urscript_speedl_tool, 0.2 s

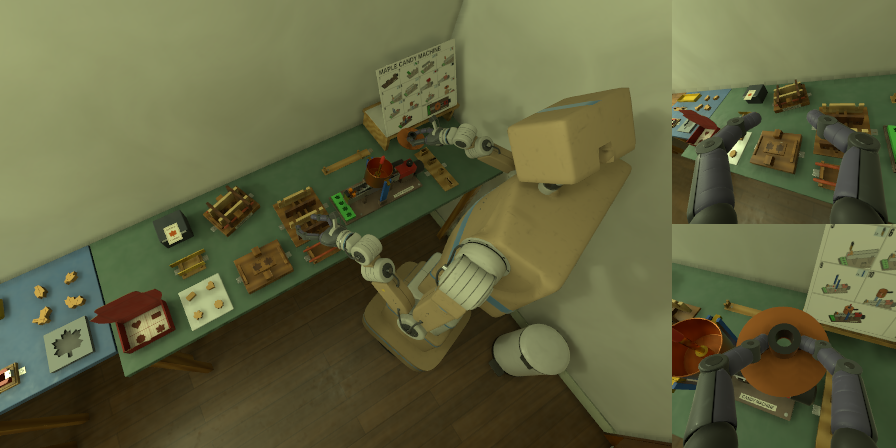R 322 1042 921, -59 61 53, 69 3 72, 28, tips 0 -23 145, 0 22 146. L -86 939 473, -75 37 54, 65 28 71, 51, tips 0 34 145, 0 -33 146. Base. Camera 1303, 1 89 45, 100 -1 0

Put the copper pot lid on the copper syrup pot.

speedl(in_tool([0.126, -0.242, -0.058, 0.22, 0.00, -0.12]), a=5) # right
rq_move(227) # right
set_thumb([0.000, 0.000, 0.000]) # right
set_index([0.000, 0.000, 0.000]) # right
speedl(in_tool([0.000, 0.000, 0.000, 0.00, 0.00, 0.00]), a=5) # left
rq_move(152) # left
set_thumb([0.000, 0.000, 0.000]) # left
set_index([0.000, 0.000, 0.000]) # left
set_base([0.000, 0.000, 0.00])
